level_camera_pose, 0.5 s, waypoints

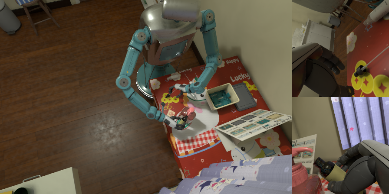R 286 1233 320, 88 45 18, 35 -32 -88, 30, tips 15 23 124, 22 67 126, 4 69 125. L 255 1300 555, -31 92 -26, 78 9 -62, 41, tips 15 -19 125, 21 -75 125, 4 -74 126. Base. Camera 2061, 3 93 38, 100 -3 0
R571808330588545518535468412030t500500500i500500500m500500500 L564825389469592474578509438041t500500500i500500500m500500500 B500500500

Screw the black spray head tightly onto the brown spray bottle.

R571808330588545518535468412015t503522494i499487496m500494498 L558834396467590472565500424040t500501500
